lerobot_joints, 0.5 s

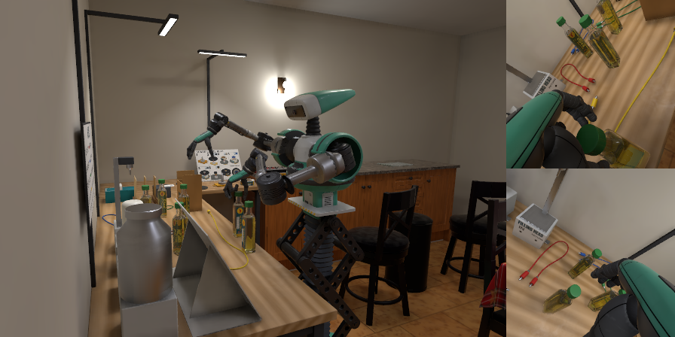R joints 110 89 -82 115 -97 80 -150, 439 -381 357, 1 0 -100, 100 -5 1, 96, tips 15 -12 123, 21 106 124, 4 106 125, -13 107 122, -28 104 102. L joints 72 5 -80 116 38 -94 70, 316 -161 191, 0 -1 -100, -86 51 0, 54, tips 15 -11 124, 24 -80 126, 6 -80 125, -10 -41 64, -22 -40 57. Torso joints 333. Base. Camera 741 1288 547, -32 -93 -15, -94 33 1
{"right_j1.pos": 109.7, "right_j2.pos": 88.7, "right_j3.pos": -81.7, "right_j4.pos": 115.5, "right_j5.pos": -97.1, "right_j6.pos": 80.2, "right_j7.pos": -150.4, "right_grip.pos": 100, "right_thumb_x.pos": 15.0, "right_thumb_y.pos": -12.0, "right_thumb_z.pos": 123.1, "right_index_x.pos": 21.1, "right_index_y.pos": 105.6, "right_index_z.pos": 124.2, "right_middle_x.pos": 3.9, "right_middle_y.pos": 106.3, "right_middle_z.pos": 125.3, "right_ring_x.pos": -12.5, "right_ring_y.pos": 106.7, "right_ring_z.pos": 121.6, "right_little_x.pos": -28.1, "right_little_y.pos": 104.4, "right_little_z.pos": 102.2, "left_j1.pos": 71.7, "left_j2.pos": 5.3, "left_j3.pos": -80.3, "left_j4.pos": 116.2, "left_j5.pos": 38.3, "left_j6.pos": -94.2, "left_j7.pos": 70.2, "left_grip.pos": 56, "left_thumb_x.pos": 14.7, "left_thumb_y.pos": -11.1, "left_thumb_z.pos": 124.1, "left_index_x.pos": 23.9, "left_index_y.pos": -79.7, "left_index_z.pos": 125.5, "left_middle_x.pos": 6.0, "left_middle_y.pos": -79.8, "left_middle_z.pos": 125.5, "left_ring_x.pos": -9.7, "left_ring_y.pos": -40.6, "left_ring_z.pos": 63.6, "left_little_x.pos": -21.7, "left_little_y.pos": -39.7, "left_little_z.pos": 57.1, "t1.pos": 333.3, "forward.pos": 0.0, "left.pos": 0.0, "turn_left.pos": 0.0}

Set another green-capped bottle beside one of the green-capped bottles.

{"right_j1.pos": 109.6, "right_j2.pos": 88.7, "right_j3.pos": -81.8, "right_j4.pos": 115.5, "right_j5.pos": -97.2, "right_j6.pos": 80.1, "right_j7.pos": -150.4, "right_grip.pos": 100, "right_thumb_x.pos": 14.9, "right_thumb_y.pos": -12.0, "right_thumb_z.pos": 123.1, "right_index_x.pos": 21.1, "right_index_y.pos": 105.6, "right_index_z.pos": 124.2, "right_middle_x.pos": 3.9, "right_middle_y.pos": 106.3, "right_middle_z.pos": 125.3, "right_ring_x.pos": -12.6, "right_ring_y.pos": 106.7, "right_ring_z.pos": 121.6, "right_little_x.pos": -28.2, "right_little_y.pos": 104.3, "right_little_z.pos": 102.2, "left_j1.pos": 77.7, "left_j2.pos": 3.5, "left_j3.pos": -75.2, "left_j4.pos": 115.9, "left_j5.pos": 45.7, "left_j6.pos": -98.0, "left_j7.pos": 70.1, "left_grip.pos": 52, "left_thumb_x.pos": 14.6, "left_thumb_y.pos": -13.8, "left_thumb_z.pos": 124.5, "left_index_x.pos": 23.8, "left_index_y.pos": -80.2, "left_index_z.pos": 125.6, "left_middle_x.pos": 6.4, "left_middle_y.pos": -80.3, "left_middle_z.pos": 125.4, "left_ring_x.pos": -9.7, "left_ring_y.pos": -40.6, "left_ring_z.pos": 66.0, "left_little_x.pos": -21.6, "left_little_y.pos": -39.6, "left_little_z.pos": 59.5, "t1.pos": 334.0, "forward.pos": -0.1, "left.pos": -0.1, "turn_left.pos": 0.0}
